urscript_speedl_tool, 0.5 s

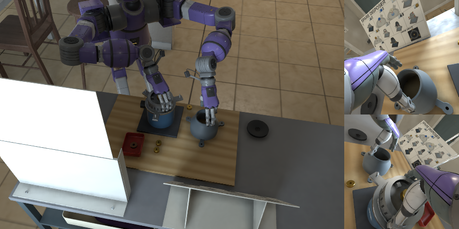R -40 996 940, -1 100 1, 54 1 -84, 96, tips 15 -15 121, 21 109 122, 4 106 125, -12 104 122. L 154 1025 879, 0 100 0, -23 0 97, 96, tips 15 11 123, 24 -104 124, 6 -105 125, -10 -41 66. Base. Camera 1148, 0 76 65, 100 -1 0

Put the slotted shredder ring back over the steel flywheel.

speedl(in_tool([0.000, 0.000, -0.018, 0.00, 0.00, 0.00]), a=5) # right
rq_move(0) # right
set_thumb([0.001, -0.016, -0.007]) # right
set_index([0.000, 0.015, -0.009]) # right
set_middle([0.000, 0.016, -0.006]) # right
set_ring([0.000, 0.013, -0.005]) # right
speedl(in_tool([0.002, 0.000, 0.036, 0.00, 0.00, 0.00]), a=5) # left
rq_move(0) # left
set_thumb([0.000, 0.000, 0.000]) # left
set_index([0.000, 0.000, 0.000]) # left
set_middle([0.000, 0.000, 0.000]) # left
set_ring([0.000, 0.000, 0.000]) # left
set_base([0.000, 0.000, 0.000])
